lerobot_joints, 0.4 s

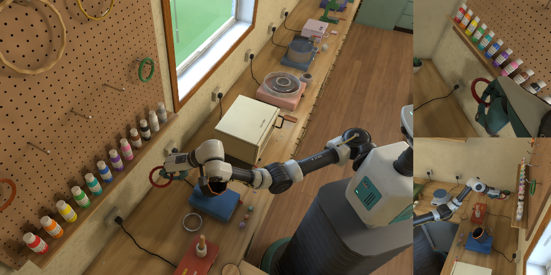R joints 70 -2 59 -19 -79 14, 725 -263 418, 24 -13 -96, 92 -30 26, 0, tips 18 35 105, 19 55 108, 6 45 63, -11 42 56, -22 42 51. Torso joints 448. Camera 755 329 1303, -18 -64 -75, -96 27 0
{"j1.pos": 70.5, "j2.pos": -2.4, "j3.pos": 58.7, "j4.pos": -19.1, "j5.pos": -79.3, "j6.pos": 14.5, "grip.pos": 0, "thumb_x.pos": 17.8, "thumb_y.pos": 35.0, "thumb_z.pos": 105.5, "index_x.pos": 18.7, "index_y.pos": 55.1, "index_z.pos": 108.0, "middle_x.pos": 6.5, "middle_y.pos": 45.4, "middle_z.pos": 62.6, "ring_x.pos": -10.6, "ring_y.pos": 42.4, "ring_z.pos": 56.1, "little_x.pos": -21.9, "little_y.pos": 41.7, "little_z.pos": 51.0, "t1.pos": 448.2}

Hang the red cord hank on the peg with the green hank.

{"j1.pos": 67.5, "j2.pos": -3.8, "j3.pos": 70.2, "j4.pos": -31.1, "j5.pos": -75.7, "j6.pos": 7.9, "grip.pos": 0, "thumb_x.pos": 19.0, "thumb_y.pos": 48.0, "thumb_z.pos": 98.8, "index_x.pos": 21.9, "index_y.pos": 40.4, "index_z.pos": 98.3, "middle_x.pos": 6.5, "middle_y.pos": 44.6, "middle_z.pos": 63.1, "ring_x.pos": -10.8, "ring_y.pos": 42.7, "ring_z.pos": 55.8, "little_x.pos": -21.2, "little_y.pos": 40.9, "little_z.pos": 51.7, "t1.pos": 448.3}
